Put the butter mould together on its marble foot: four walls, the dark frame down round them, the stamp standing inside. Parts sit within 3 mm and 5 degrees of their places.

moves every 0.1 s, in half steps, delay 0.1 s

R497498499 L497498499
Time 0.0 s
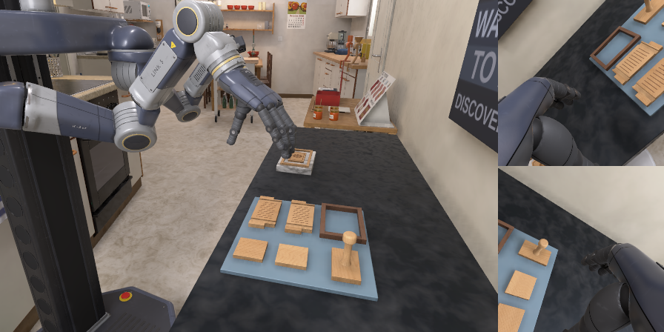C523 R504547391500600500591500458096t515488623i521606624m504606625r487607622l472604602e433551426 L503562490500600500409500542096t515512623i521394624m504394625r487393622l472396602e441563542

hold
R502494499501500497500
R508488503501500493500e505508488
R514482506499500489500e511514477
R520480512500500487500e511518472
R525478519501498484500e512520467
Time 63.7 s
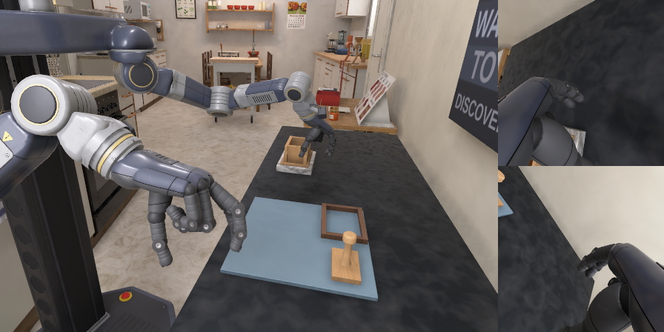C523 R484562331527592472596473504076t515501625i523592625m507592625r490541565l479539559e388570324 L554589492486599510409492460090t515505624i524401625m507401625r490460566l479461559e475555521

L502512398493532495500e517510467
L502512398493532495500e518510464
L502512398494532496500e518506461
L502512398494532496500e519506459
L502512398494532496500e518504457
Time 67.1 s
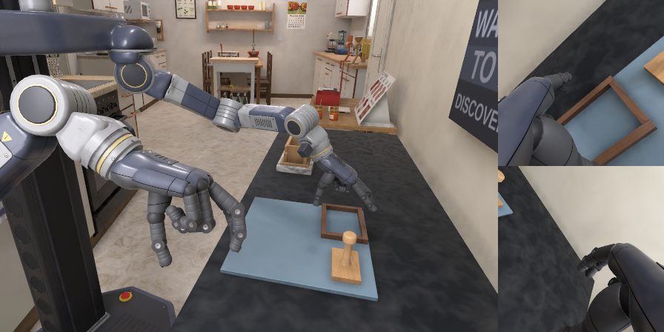C523 R484562331527592472596473504076t515501625i523592625m507592625r490541565l479539559e388570324 L557602430499600501405499532096t515505624i525366607m504368618r491467567l480466560e484561499

L500514500500498500500
L504528498
L502534499500498500500i500497497
L500532500
L498530501
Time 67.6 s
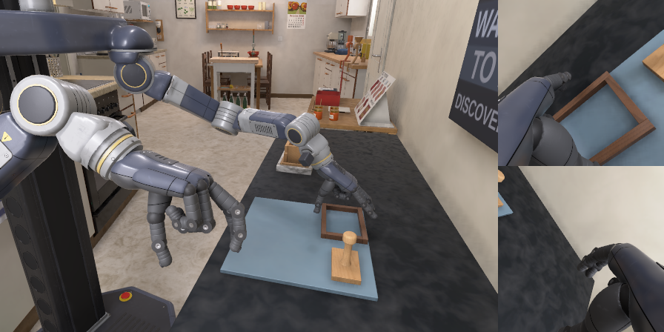C523 R484562331527592472596473504076t515501625i523592625m507592625r490541565l479539559e388570324 L558608430498600501405498531096t515505624i525364606m504367617r491467567l480466560e483563498

L498526501
hold
L498504501
hold
hold
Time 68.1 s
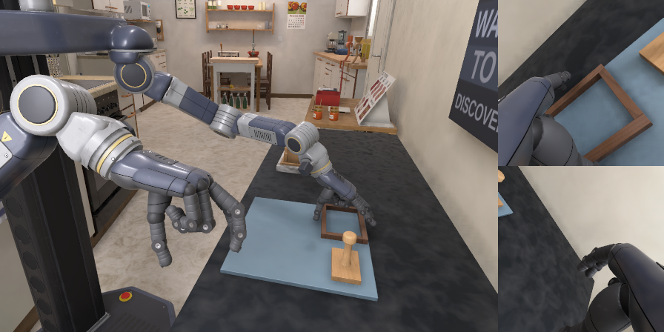C523 R484562331527592472596473504076t515501625i523592625m507592625r490541565l479539559e388570324 L558613430499600501405498531096t515505624i525364605m504367617r491467567l480466560e482565497

Lt499492500m500508504
Lt499489500m500509504
Lt499489500m500509504
Lt500491500m500506503
Lt500489500m499509503
Lt500488501
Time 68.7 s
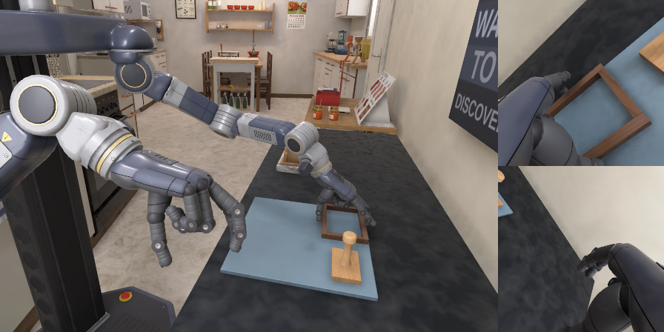C523 R484562331527592472596473504076t515501625i523592625m507592625r490541565l479539559e388570324 L558613430499600501405499531096t515496624i525363605m504374621r491467567l480466560e482565497

Lt499490501m499509504
Lt499492501m500509503
L498498501t499492501m501509503
Lm503509503
hold
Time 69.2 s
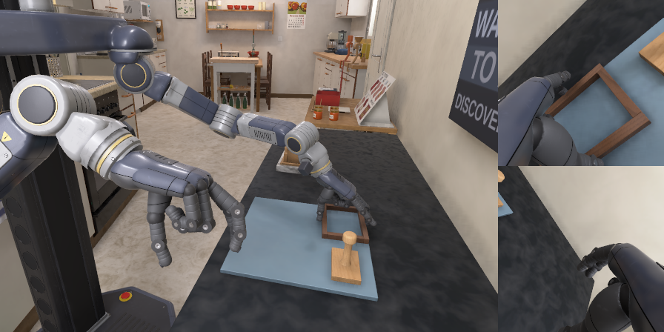C523 R484562331527592472596473504076t515501625i523592625m507592625r490541565l479539559e388570324 L558613430499600501405498531096t515496625i525363605m503375621r491467567l480466560e482565497

hold
L498474501e508484503
L498450505e512476510
L495438530e503480528
L490440555501502497500e491488545
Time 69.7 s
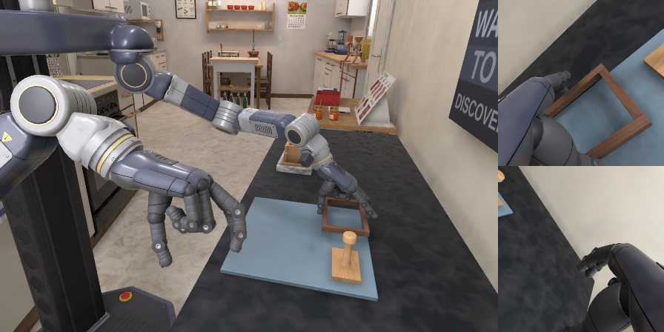C523 R484562331527592472596473504076t515501625i523592625m507592625r490541565l479539559e388570324 L558606431499600501405499531096t514496625i525363605m505375621r491467567l480466560e483562499

L486454579e478496558
L486470595e467504564
L485476602500500500500e461506565
L484476600e459504561
L483476599501500497500e459500557
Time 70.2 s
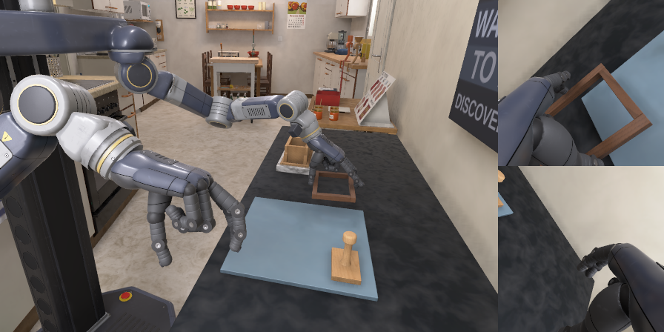C523 R484562331527592472596473504076t515501625i523592625m507592625r490541565l479539559e388570324 L555597452501600501405500531096t514496625i525363605m505375621r491467567l480466560e476562515

L486476599
L484476600
L484476600500502500500
L486476599
L485476598502502499500e461490538
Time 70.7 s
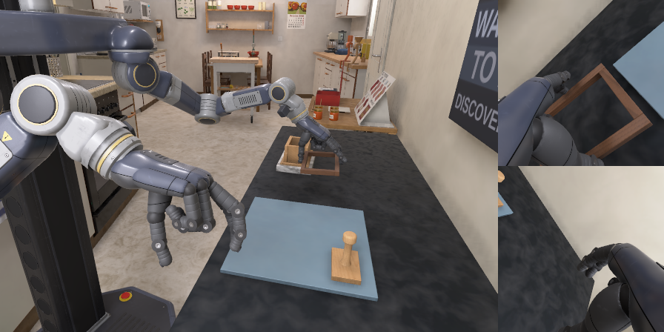C523 R484562331527592472596473504076t515501625i523592625m507592625r490541565l479539559e388570324 L551590482502600501405502532096t514496625i525363605m505375621r491467567l480466560e463563529

L483476599e460486536
L484474600e462488531
L484474600501500497500e466490526
L484476600e468490525
L485476598e473486523
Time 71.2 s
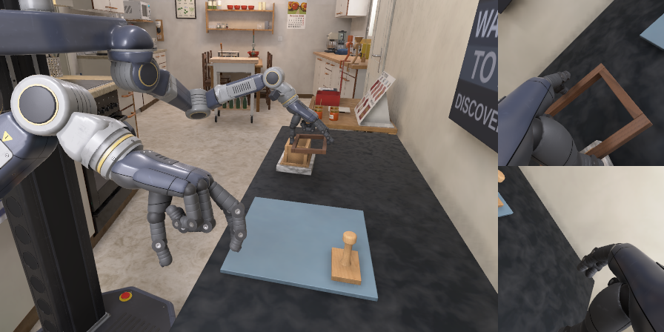C523 R484562332527592472596473504076t515501625i523592625m507592625r490541565l479539559e388570324 L547583509504600502406503533096t514496625i525363605m505375621r491467567l480466560e452560538

L485476598e478484518
L484476600502500499500e480482517
L485482598501500497500e483484515
L485506582501502497500e484498508
L488534560501502497500e484512499
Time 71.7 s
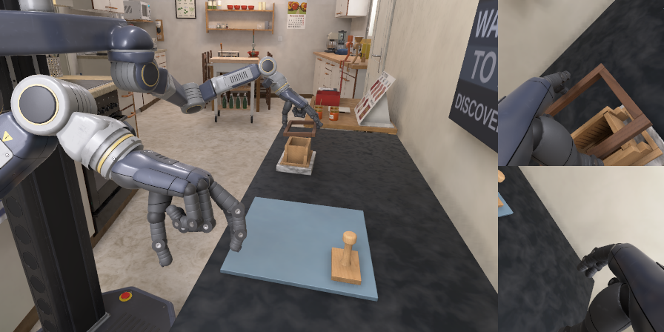C523 R484562332527592471596473504076t515501625i523592625m507592625r490541565l479539559e388570324 L544579536505600502406504534096t514496625i525363605m505375621r491467567l480466560e446556543

L492546533
L497544511501500497500
L497526499
L497508499502500499500
L497498499
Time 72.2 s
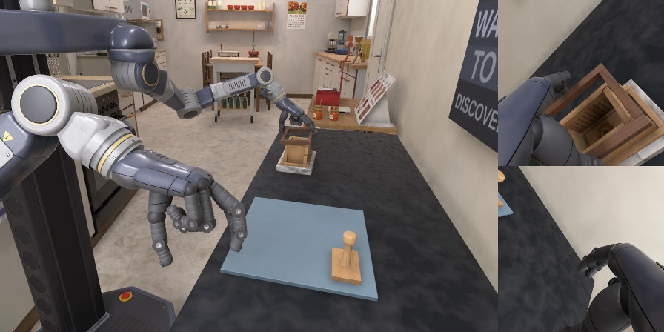C523 R484562332527592471596473504076t515501625i523592625m507592625r490541565l479539559e388570324 L543589542507600502406506534096t514496625i525363605m505375621r491467567l480466560e442561542

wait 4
L496496497
hold
hold
hold
L498500496
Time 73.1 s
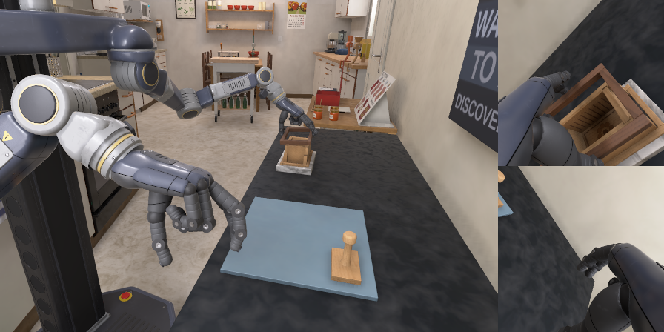C523 R484562332527592471596473504076t515501625i523592625m507592625r490541565l479539559e388570324 L542588542507600503406506535096t514496625i525363605m505375621r491467567l480466560e442561542

L498504492502500499500
L499508494
L498510496
L497508499
L498506501
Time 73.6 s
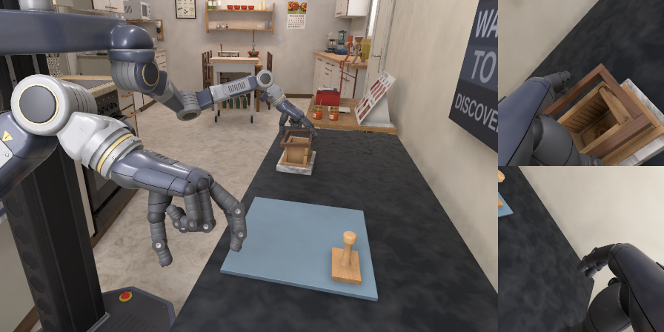C523 R484562332527592471596473504076t515501625i523592625m507592625r490541565l479539559e388570324 L543591541507600503406505535096t514496625i525363605m505375621r491467567l480466560e442562542

L502502504
L506500504
L505500502500500504500
L503504501498500510500
L502506499497500511500
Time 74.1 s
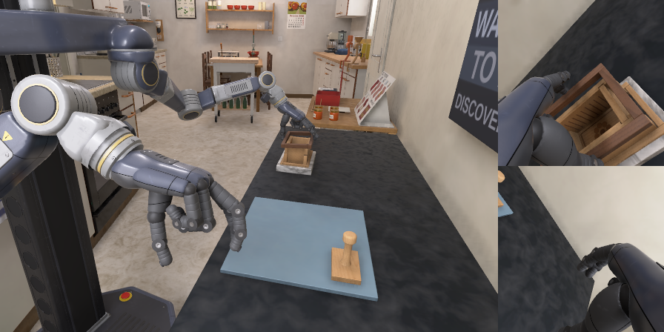C523 R484562332527592471596473504076t515501625i523592625m507592625r490541565l479539559e388570324 L544592542506600503406504534096t514496625i525363605m505375621r491467567l480466560e444562541

L500508500497500511500
L497512499
L495516498499500503500
L495520498
L496520497
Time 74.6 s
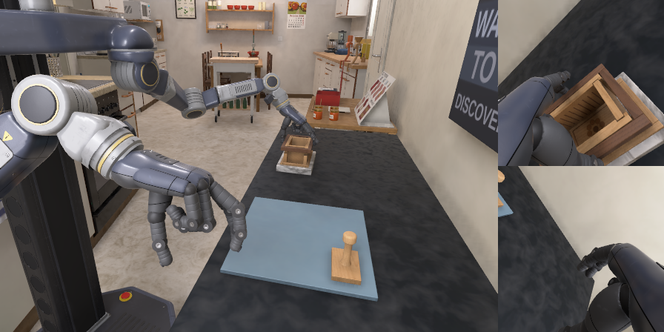C523 R484562332527592471596473504076t515501625i523592625m507592625r490541565l479539559e388570324 L544596542498600501406498534096t514496625i525363605m505375621r491467567l480466560e447560541

L498512496
L499502498
hold
hold
Lt499507500m500492496
Lt500506500
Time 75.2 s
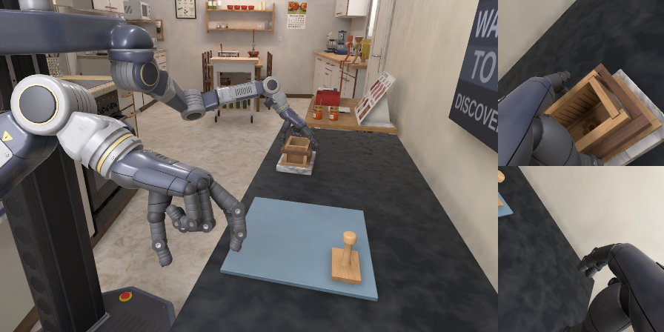C523 R484562332527592471596473504076t515501625i523592625m507592625r490541565l479539559e388570324 L544599542498600501406498534096t514496625i525363605m505375621r491467567l480466560e447562540

Lt500507500m500492496
Lt500508498m500495498
Lt501504499m499498500
Lm499500501
Lt501503499
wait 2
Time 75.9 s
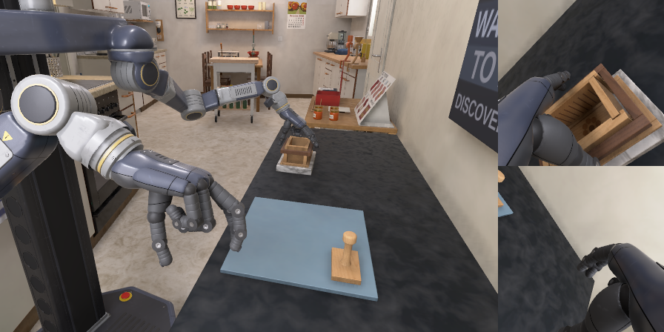C523 R484562332527592471596473504076t515501625i523592625m507592625r490541565l479539559e388570324 L544599542498600501406498535096t515507624i525363605m504366617r491467567l480466560e447562540

L497472499t500503499e503484510
L497446495500502500500e505474513
L498442465499504498500t499503499e506480508
L500452430499504498500
L504470406500504500500
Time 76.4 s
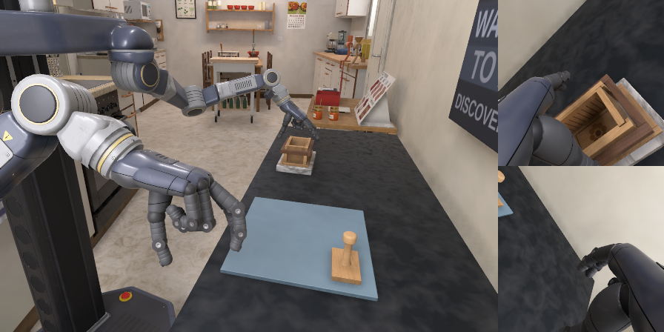C523 R484562332527592471596473504076t515501625i523592625m507592625r490541565l479539559e389570324 L544590539498600501407498536096t514512623i525363605m504366618r491467567l480466560e447558542

L505486394
L505494390500502500500e519506488
L503494391
L503492391499502498500
L503494391499504498500
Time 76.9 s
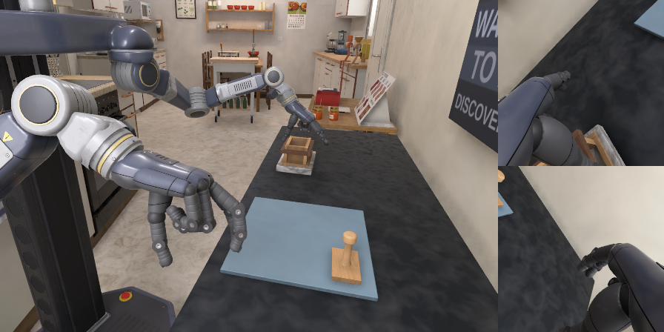C523 R484562331527592471596473504076t515501625i523592625m507592625r490541565l479539559e389570324 L545586511498600501407498538096t514513622i525363605m504366618r491467567l480466560e452559539

L503494391e540496477
L503494391498502501500
L504492393498504501500
L505494392
L505494390499502498500e552488460
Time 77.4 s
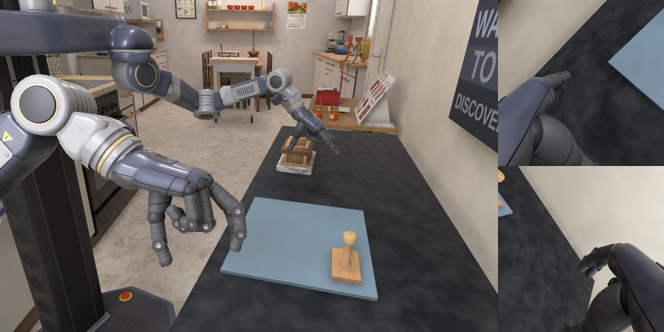C523 R484562331527592471596473504076t515501625i523592625m507592625r490541565l479539559e389570324 L547585484498600500408498540096t514513622i525363605m504366618r491467567l480466560e462559532

L503492391
L504492393499502498500
L504494393500504500500
L504494393e551482438
L504492393499502498500e548480435
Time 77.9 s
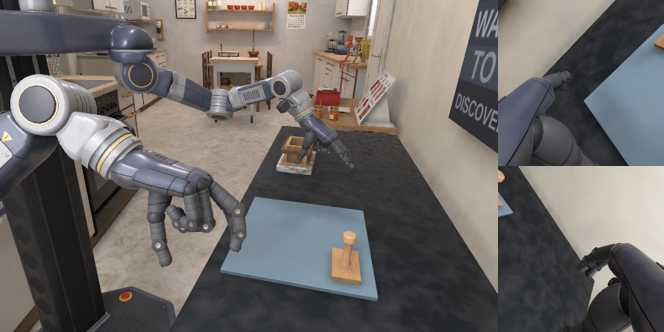C523 R484562331527592471596473504076t515501625i523592625m507592625r490541565l479539559e389570324 L548584454499600500409499542096t514513622i525363605m504366618r491467567l480466560e477556518

L503492391499502498500e544480428
L503494391499504498500e541478423
L504494393
L505494394499502498500
L504492393499502498500
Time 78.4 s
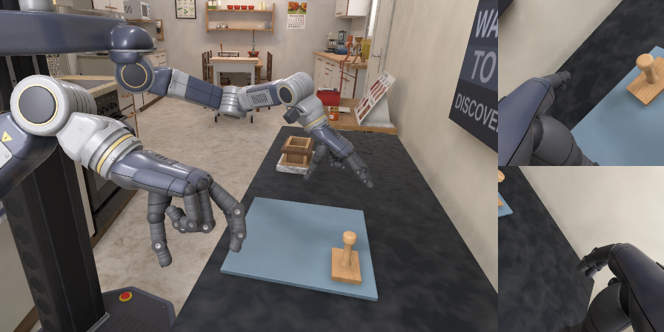C523 R484562331527592471596473504076t515501625i523592625m507592625r490541565l479539559e388570324 L550582424499600501411499545096t514513622i525363605m504366618r491467567l480466560e488550499

L504492393499502498500
L503494395499502498500e512474404
L502498402499504498500e506472410
L501514432
L501530466499502498500
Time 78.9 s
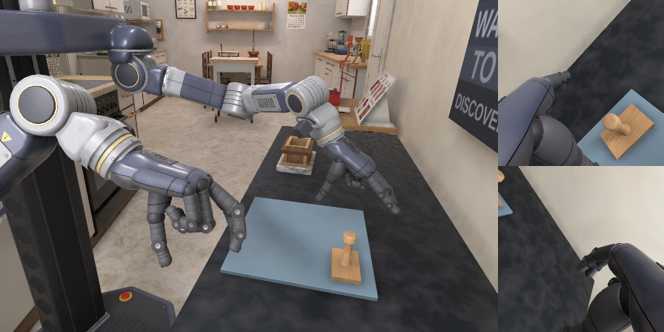C523 R484562331527592472596473504076t515501625i523592625m507592625r490541565l479539559e388570324 L551581392499600501412499547096t514513622i525363605m504366618r491467567l480466560e493544473

L501524493
hold
hold
hold
hold
